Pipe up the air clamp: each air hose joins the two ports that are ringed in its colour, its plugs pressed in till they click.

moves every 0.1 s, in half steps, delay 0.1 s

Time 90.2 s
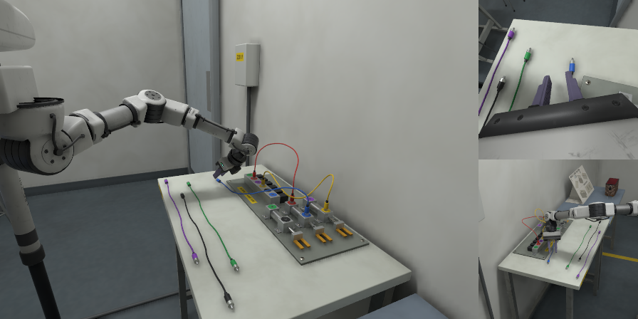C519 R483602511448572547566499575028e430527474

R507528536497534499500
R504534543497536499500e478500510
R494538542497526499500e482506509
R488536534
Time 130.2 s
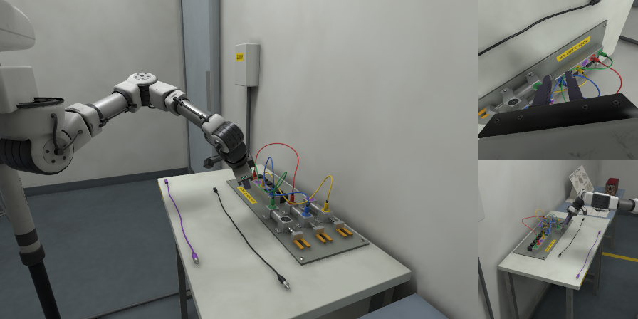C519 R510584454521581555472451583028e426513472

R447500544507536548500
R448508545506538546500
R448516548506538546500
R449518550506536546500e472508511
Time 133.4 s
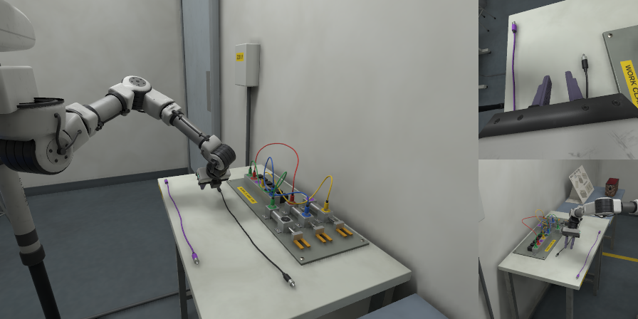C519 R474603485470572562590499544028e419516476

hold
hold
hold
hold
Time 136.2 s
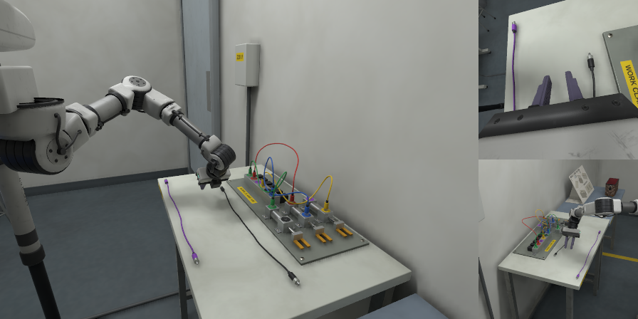C519 R474603485470572562590499544028e419516476

hold
hold
hold
hold
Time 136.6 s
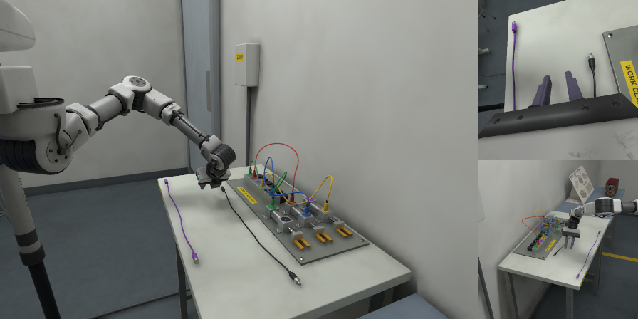C519 R474603485470572562590499544028e419516476

hold
hold
hold
hold
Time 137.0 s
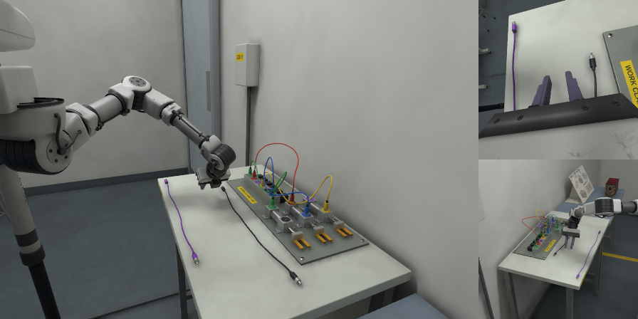C519 R474603485470572562590499544028e419516476

hold
hold
hold
hold
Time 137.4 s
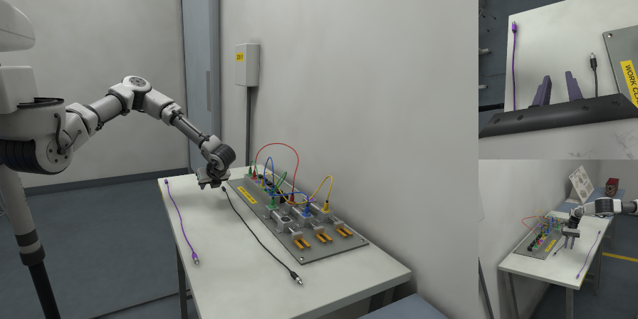C519 R474603485470572562590499544028e419516476

hold
hold
hold
hold
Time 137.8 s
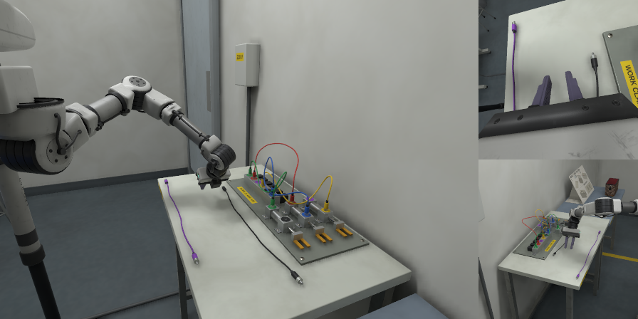C519 R474603485470572562590499544028e419516476

hold
hold
hold
hold
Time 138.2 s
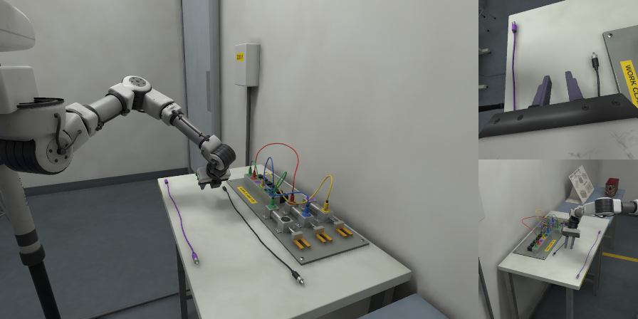C519 R474603485470572562590499544028e419516476

hold
hold
hold
hold
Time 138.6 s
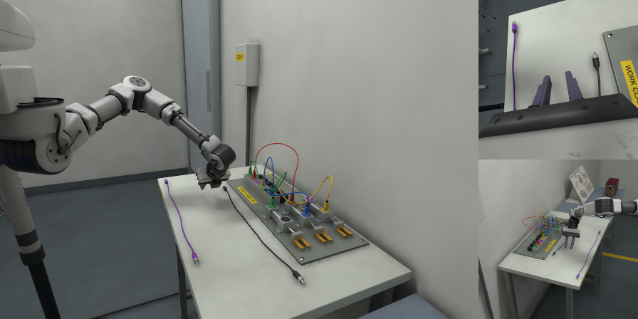C519 R474603485470572562590499544028e419516476

hold
hold
hold
hold
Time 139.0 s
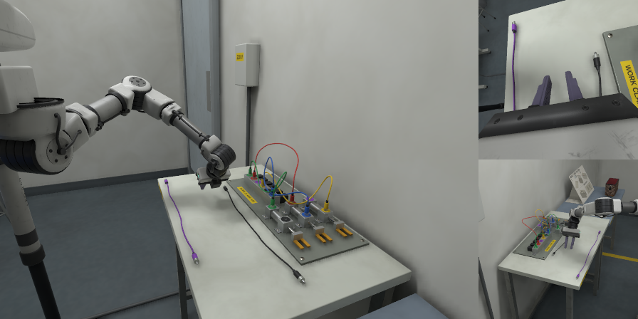C519 R474603485470572562590499544028e419516476

hold
hold
hold
hold
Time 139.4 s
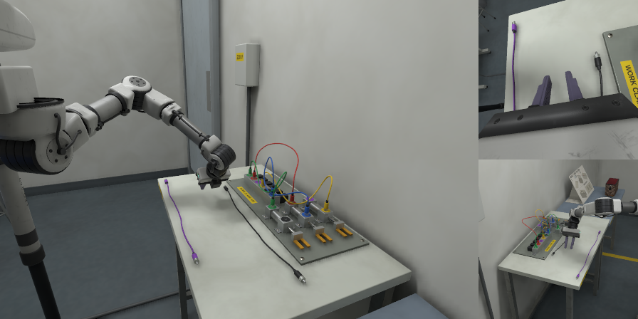C519 R474603485470572562590499544028e419516476

hold
hold
hold
hold
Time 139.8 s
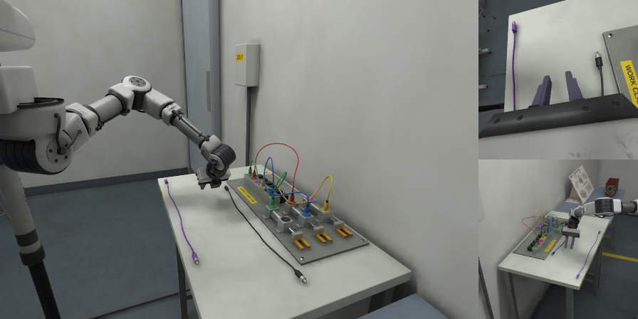C519 R474603485470572562590499544028e419516476

hold
hold
hold
hold
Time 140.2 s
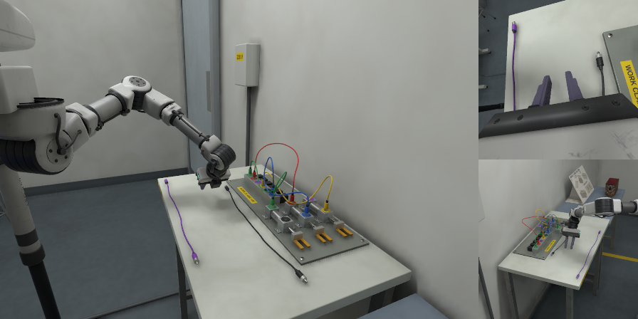C519 R474603485470572562590499544028e419516476

hold
hold
hold
hold
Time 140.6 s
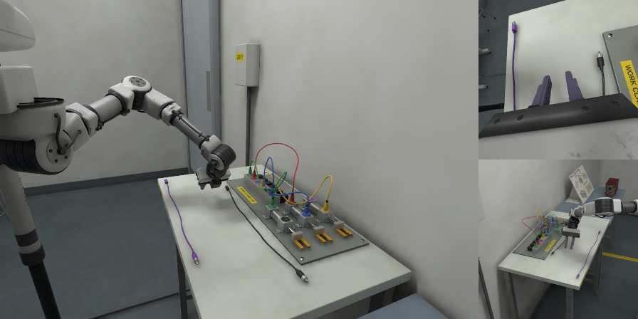C519 R474603485470572562590499544028e419516476

hold
hold
hold
hold
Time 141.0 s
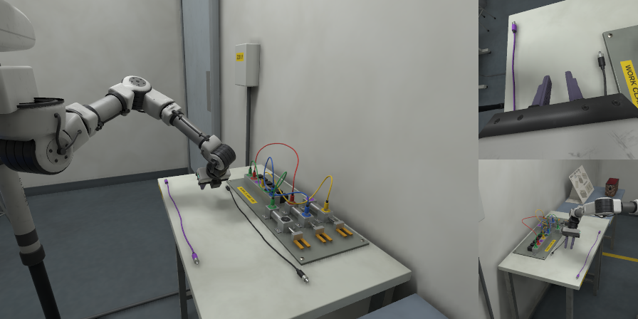C519 R474603485470572562590499544028e419516476

hold
hold
hold
hold
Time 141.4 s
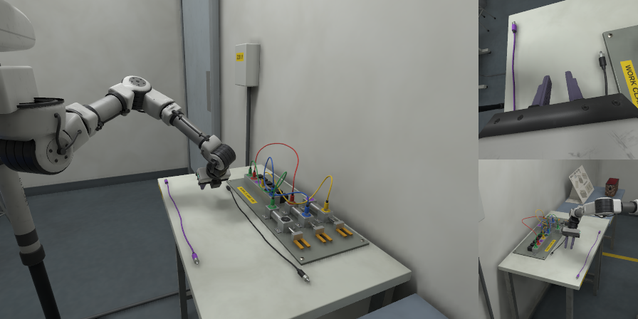C519 R474603485470572562590499544028e419516476

hold
hold
hold
hold
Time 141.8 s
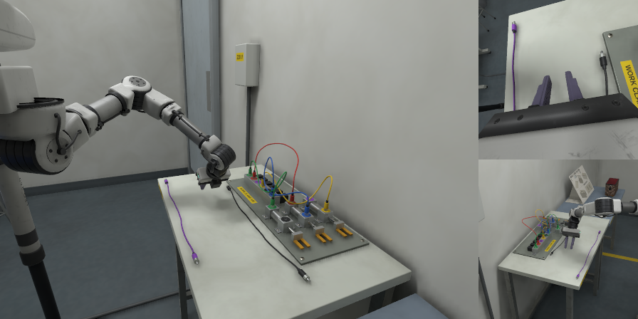C519 R474603485470572562590499544028e419516476

hold
hold
hold
hold
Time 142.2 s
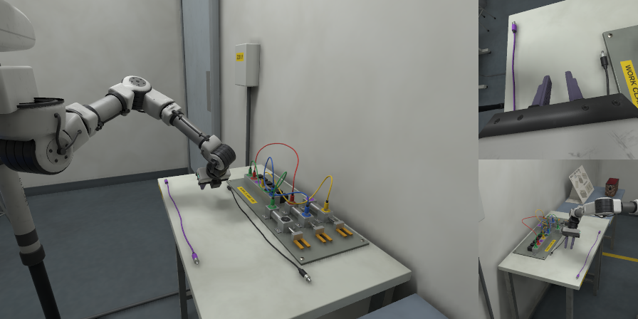C519 R474603485470572562590499544028e419516476

hold
hold
hold
hold
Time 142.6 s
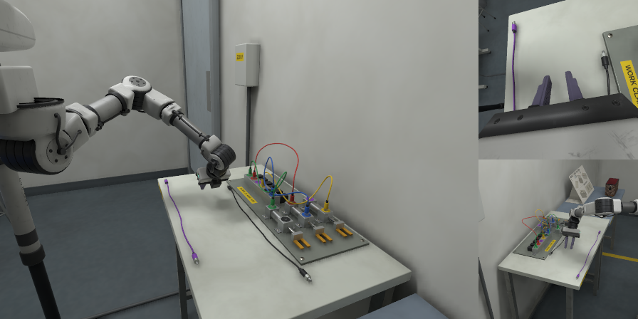C519 R474603485470572562590499544028e419516476

hold
hold
hold
hold
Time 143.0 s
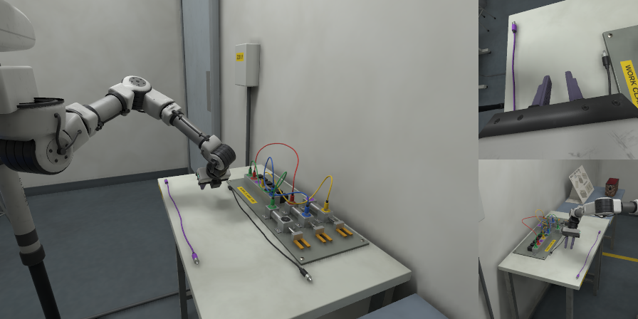C519 R474603485470572562590499544028e419516476

hold
hold
hold
hold
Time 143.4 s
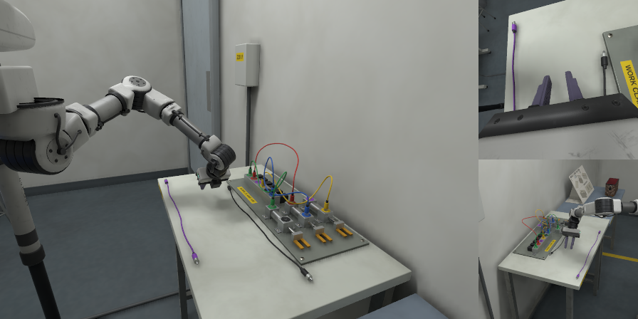C519 R474603485470572562590499544028e419516476

hold
hold
hold
R510500505500502500500
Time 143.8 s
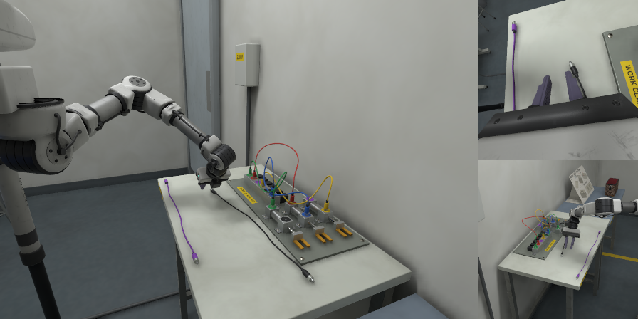C519 R474603485470572562590499544028e419516476

R525500510498504501500
R548502519498506501500
R570502526498508501500
R584502534500510500500e548514486
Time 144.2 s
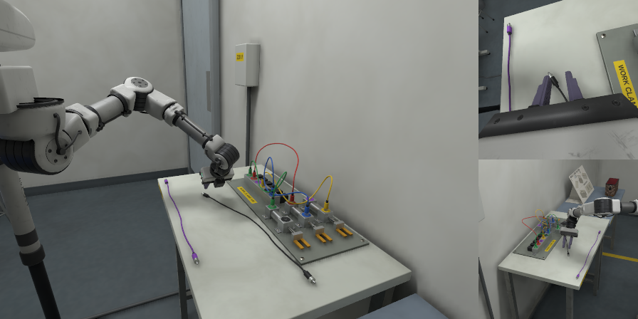C519 R479603487471572563591500542028e421518475

R586502533500512500500e555516481
R572500530503510501500e544514483
R552500521e532512487
R530500514502504499500
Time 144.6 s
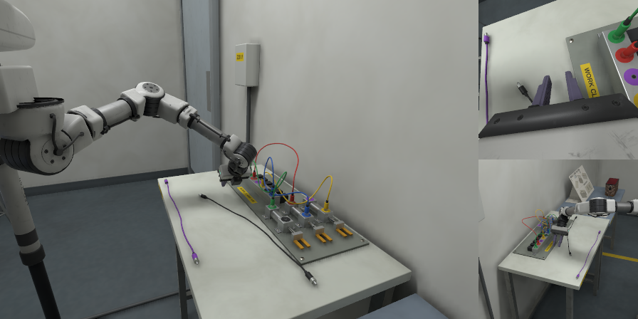C519 R496603494475572564593501536028e431521472

R516500506
hold
R500502500500500500500
hold
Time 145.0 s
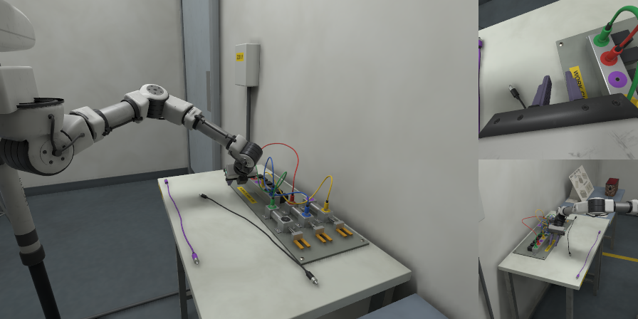C519 R500603496476572565594500534028e434522471

hold
hold
hold
hold
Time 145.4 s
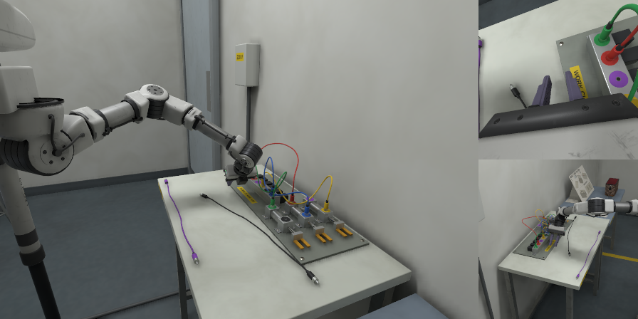C519 R500604496476572565594501534028e434523471

hold
hold
hold
hold
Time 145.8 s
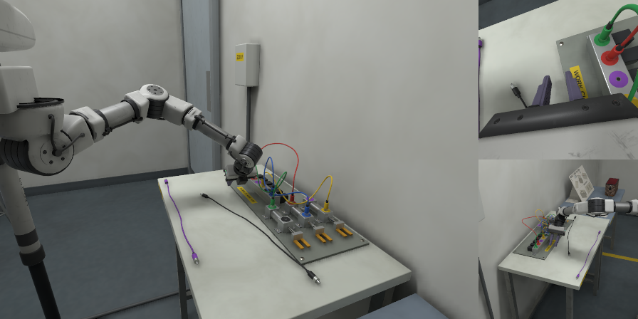C519 R500604496476572565594500534028e434523471

hold
hold
hold
hold
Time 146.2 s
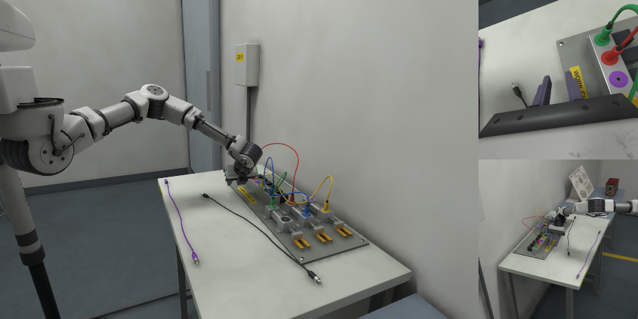C519 R500604496476572565594500534028e434523471

hold
hold
hold
hold
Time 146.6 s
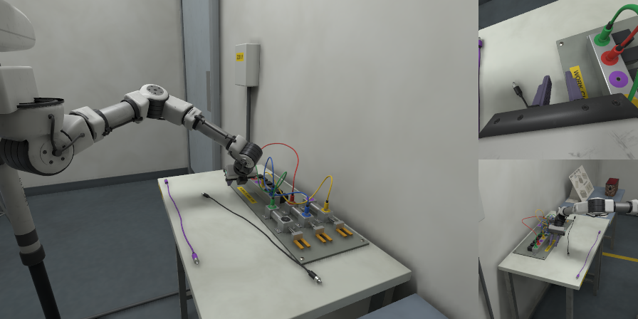C519 R500604496476572565594500534028e434523471

hold
hold
hold
hold
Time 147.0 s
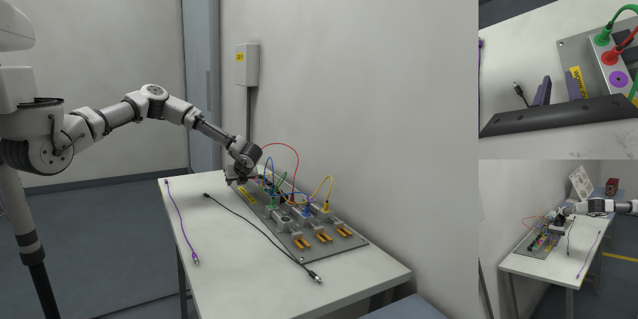C519 R500604496476572565594500534028e434523471

hold
hold
hold
hold
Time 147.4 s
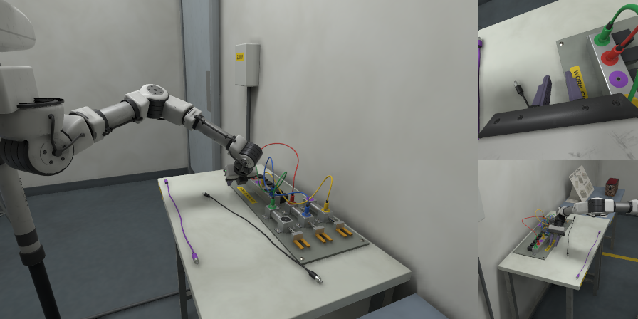C519 R500604496476572565594500534028e434523471

hold
hold
hold
hold
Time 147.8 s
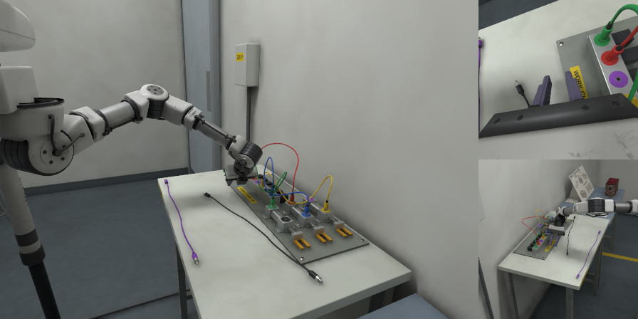C519 R500604496476572565594500534028e434523471

hold
hold
hold
hold
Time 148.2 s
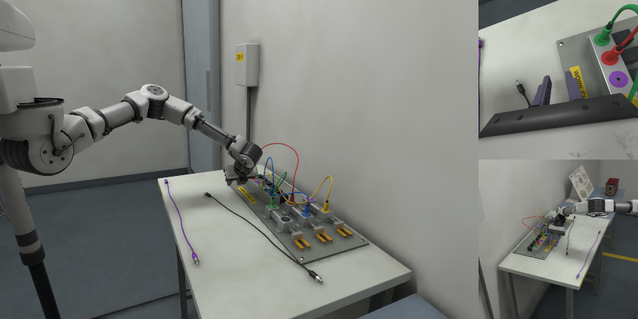C519 R500604496476572565594500534028e434523471

hold
R495500496497496499500
R488498489494492499500
R477498479493482497500
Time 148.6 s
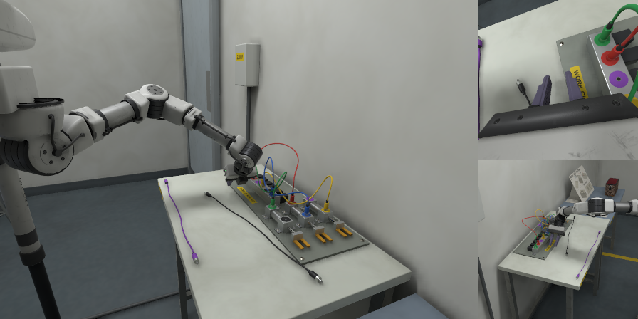C519 R499604495475572565594501535028e434523471

R467496474492474495500
R458496468492464495500
R453496464493460497500
R452496462497460499500e495500503
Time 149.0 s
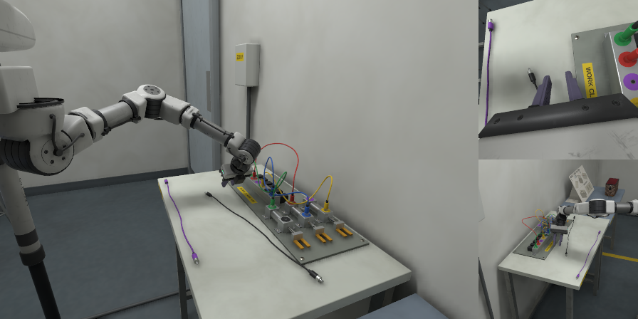C519 R493603490467576556586500550028e431523473

R456494464501466502500
R463494472502476503500
R471496478502486503500
R482498488
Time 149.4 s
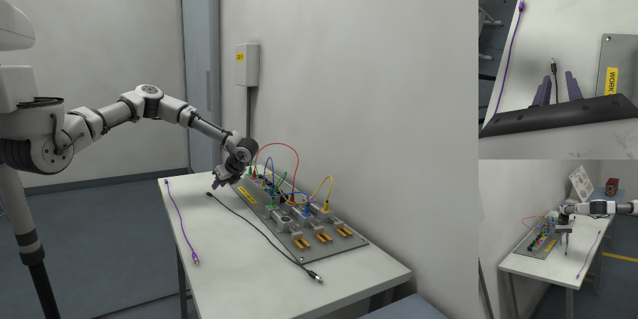C519 R484602483455577546572500569028e429523473

R490498492501498502500
R496500498
hold
hold
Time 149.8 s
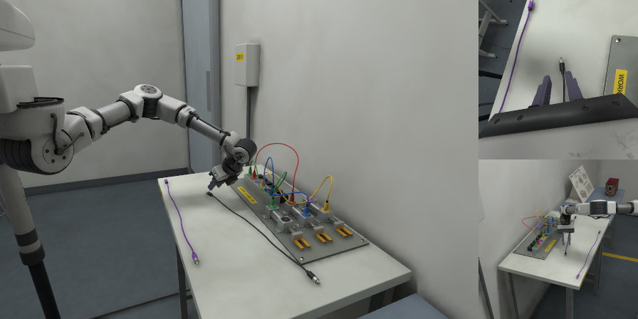C519 R482602481453576546570501571028e428523474

hold
hold
hold
hold
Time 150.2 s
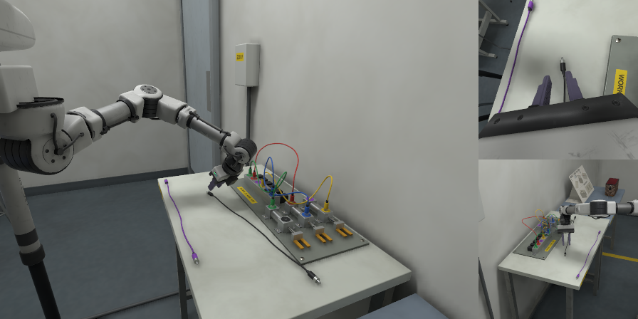C519 R482602481453576546570501571028e428523474

hold
hold
hold
hold
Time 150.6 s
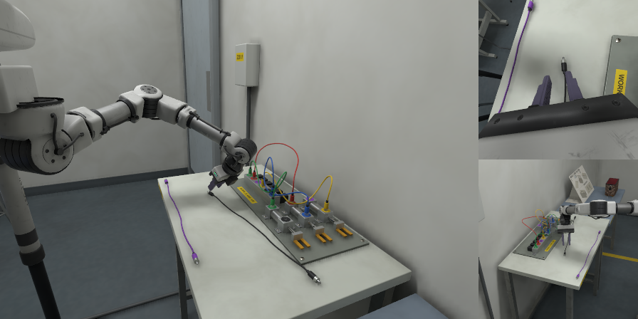C519 R482602481453576546570501571028e428523474

hold
hold
hold
hold
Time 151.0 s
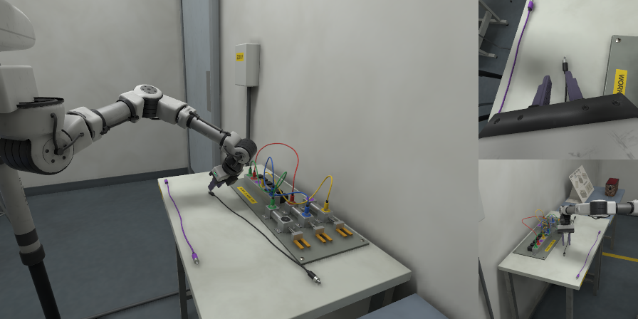C519 R482602481453576546570501571028e428523474

hold
hold
hold
R501510509501506502500
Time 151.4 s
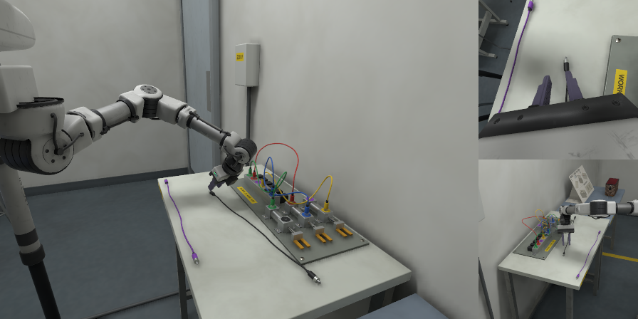C519 R482602481453576546570501571028e428523474

R503520519504512502500
R500532533505516504500
R497540540505516504500
R488542536504512502500
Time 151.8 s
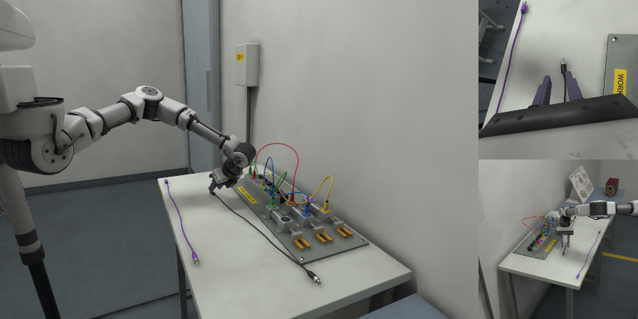C519 R482605485455574550575500566028e429524474

R485536529
R485524517e495506503
R492514510500500500471
hold
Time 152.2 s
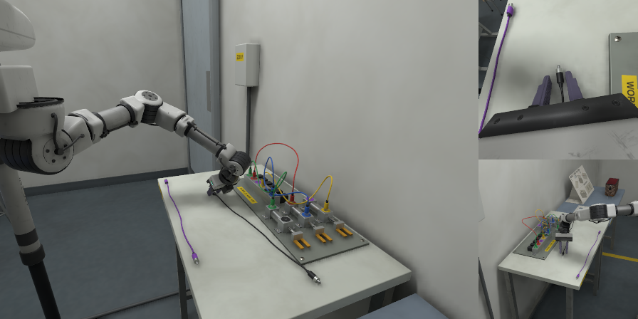C519 R479613491457572554578500562028e427528475

R498504501
hold
hold
R497504499
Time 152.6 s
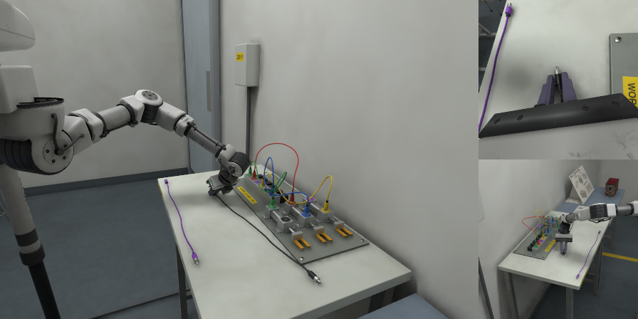C519 R479613492457572554578500562013e427527475

hold
R500496500501500497500
R500488500502498492500
R508474502505498482500
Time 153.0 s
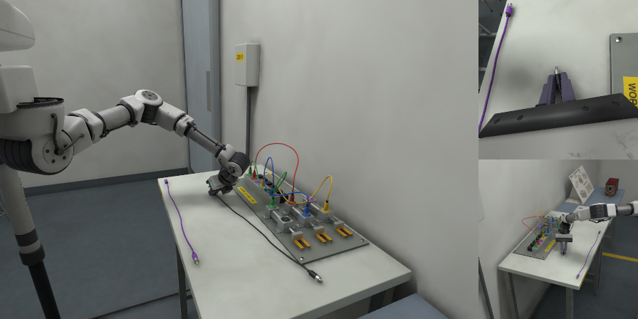C519 R479613492457572554578499562012e427527475

R518464505508498471500
R532460508509496459500
R543462511508494450500
R555464512505492445500e456482509
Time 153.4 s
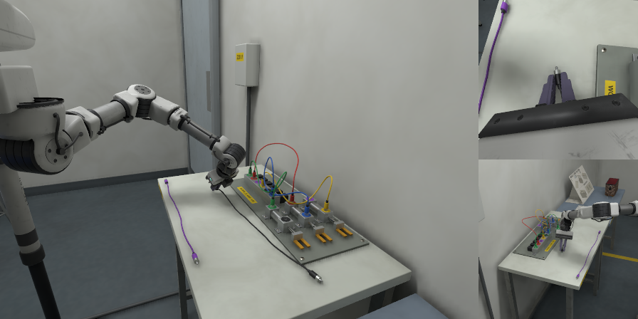C519 R482606493471577557575482563012e420523477

R564466514501492442500e456490509
R571466514495490441500e459500510
R572468513489488443500
R571466511485488443500
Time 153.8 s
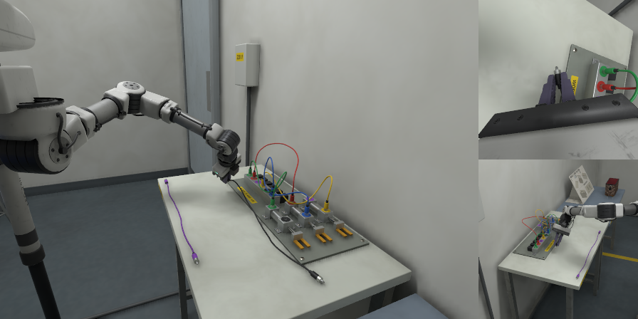C519 R495599495499582557558454567012e412521479

R569466508481488445500
R565466494478488448500
R561468480475488450500e472532508
R554470462471488452500e474536507
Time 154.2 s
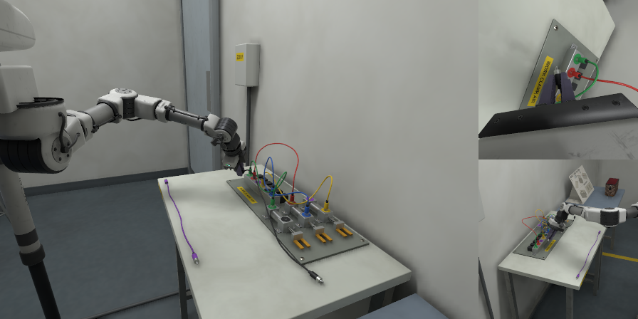C519 R509592496527584547532446578012e405527481

R549470451467488452500e476540506
R546476449462490456500
R545482452458492461500
R546498461456494464500
